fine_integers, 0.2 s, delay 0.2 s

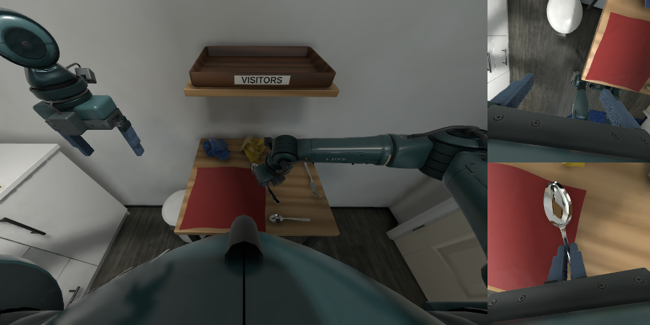R 446 -76 55, 23 12 -97, 44 -90 -1, 7. L 383 305 273, 0 0 -100, 0 -100 0, 110. Base. Head 0 48. Camera 108 0 534, 67 0 -74, 0 -100 0
44648,-7629,5523,-29729,-6920,-3895,678,38276,30521,27346,-31415,-19,-9,11000,0,0,0,11,8375

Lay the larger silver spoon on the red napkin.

42991,-4809,5526,-28369,-10322,-3743,492,38268,30522,27338,-31413,-19,-8,11000,-18,-15,-1,34,8361
